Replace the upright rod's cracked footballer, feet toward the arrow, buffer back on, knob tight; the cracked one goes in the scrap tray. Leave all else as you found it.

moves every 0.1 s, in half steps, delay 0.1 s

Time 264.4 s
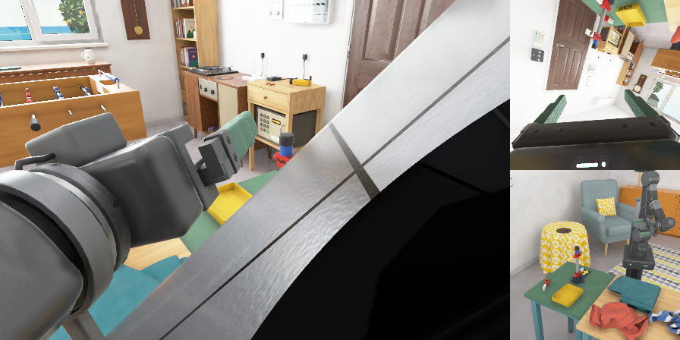C526 R485523315523507597409538519110e536456257

hold
B499495500
B496482500
B493467500
B492457500
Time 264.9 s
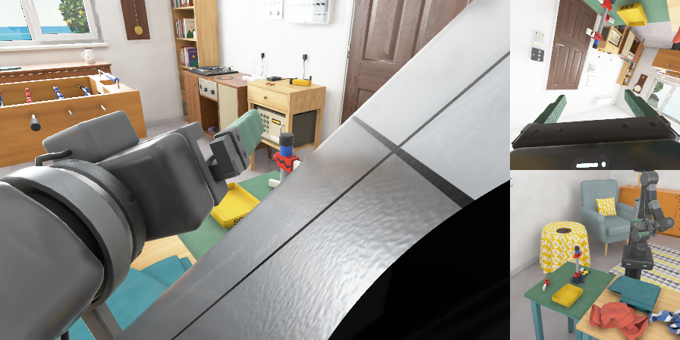C526 R488523318523507597409538519110e538456259

B492457500
B493467500
B496483500
hold
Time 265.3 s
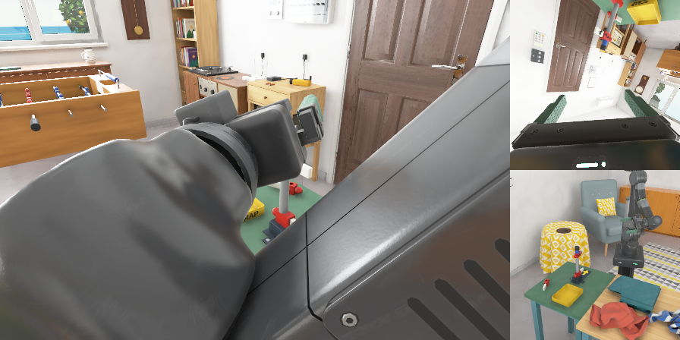C526 R502523331523507597409537518110e552456272

hold
hold
hold
hold
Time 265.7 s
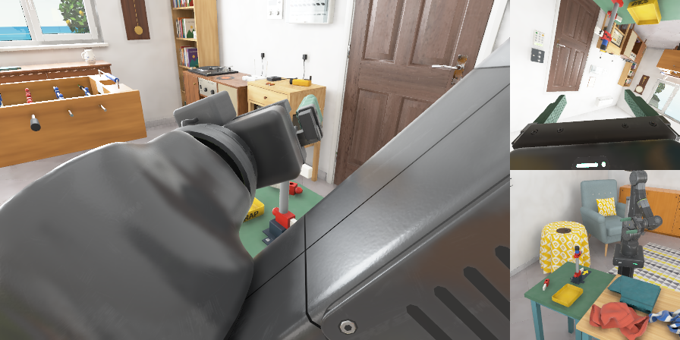C526 R501523330523507597409538519110e551456272

hold
R508508512494510511500
R518518525489522527494
R526528539485536542500
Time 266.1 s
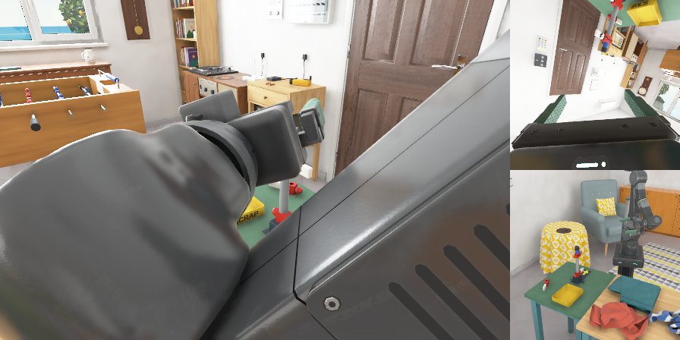C526 R502525331527511596408533522110e551456272

R531534546481546553489
R533534546481552562500
R531530542486556567496
R526526539490560567500
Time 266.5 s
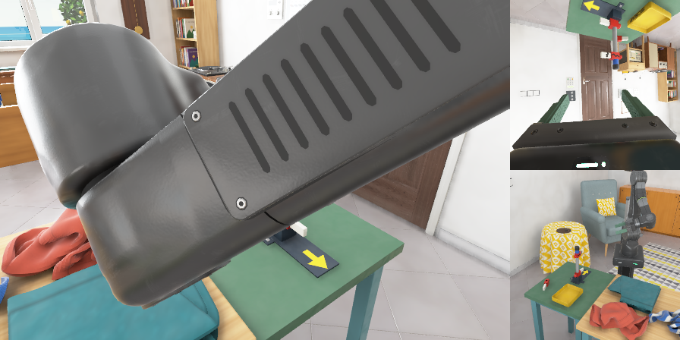C526 R510532342550542576418495557095e550456272

R520526536492560568496
R514524537497562566500
R510522538499564565496
R503520539501564563500
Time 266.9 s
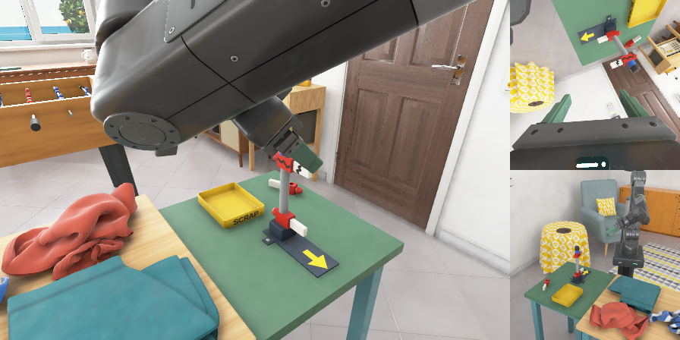C526 R513537349552567553456468584087e549456273

R501520543504564562496
R500518547506564560500
R497514552508566558496
R496508556508568558500
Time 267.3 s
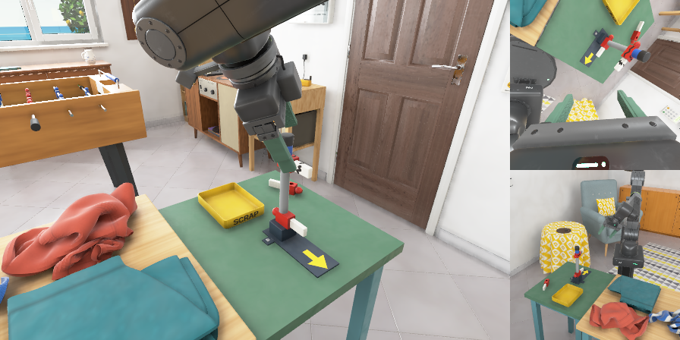C526 R513542359536587533517459590079e547456276

R499504563510568559496
R502494569512566557500
R505486574511566555496
R510478573511562553500
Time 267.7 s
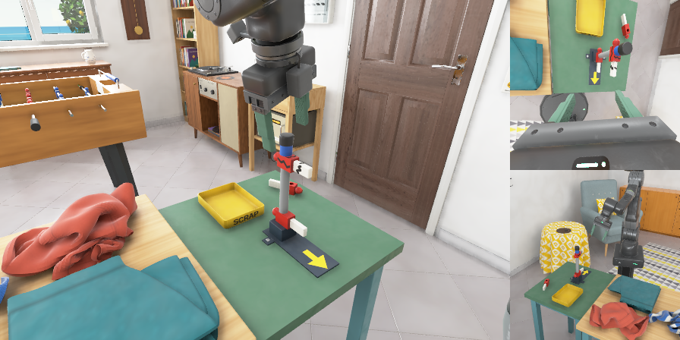C526 R513542374511596527573474563071e546456279

R513474567510554546500
R512476549508540534500
R509482532506528521500
R505490515504514511500
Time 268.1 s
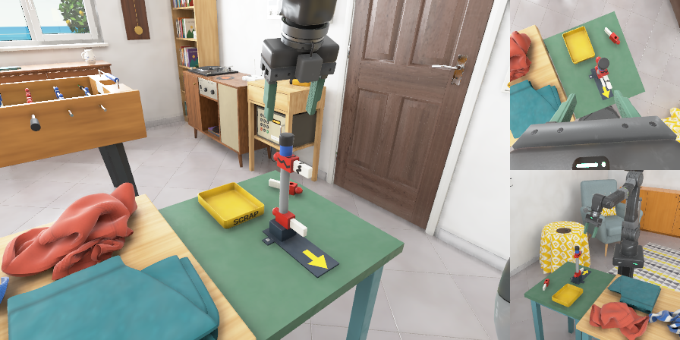C526 R515537387492594532595497530071e546456283

R501494504
hold
R500498498
hold
hold
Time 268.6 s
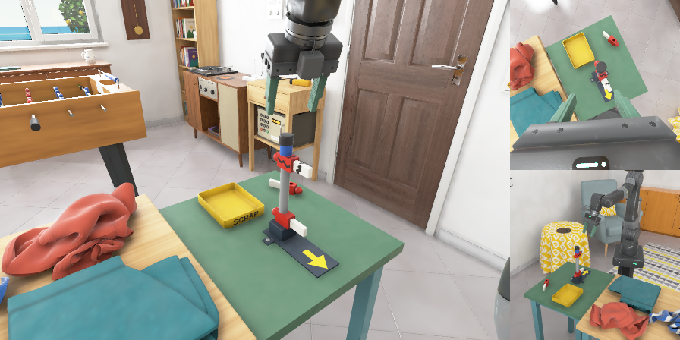C526 R516536388491594534596500527071e547456283

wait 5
R502504502496518499497
R504508511492538499493
R503514521488558500500
R504516525486574502489
